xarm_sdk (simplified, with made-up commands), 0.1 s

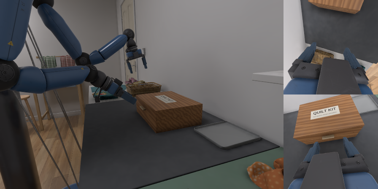R 397 -146 132, 79 -14 -60, -17 -99 0, 80. L 581 130 245, 24 -5 -97, -95 17 -24, 94. Base. Camera 107 -834 332, 44 87 -24, 89 -46 -4
right.set_servo_cartesian([397.0, -145.7, 132.2, -179.9, -52.9, -9.9])
right.set_gripper_position(722)
left.set_servo_cartesian([581.0, 130.0, 245.3, -165.8, -0.2, -100.3])
left.set_gripper_position(850)
base.move(0.0, 0.0, 0.0)

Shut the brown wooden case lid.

right.set_servo_cartesian([386.2, -156.2, 155.3, -179.8, -47.7, -9.9])
left.set_servo_cartesian([581.1, 130.2, 245.4, -165.8, -0.2, -100.3])
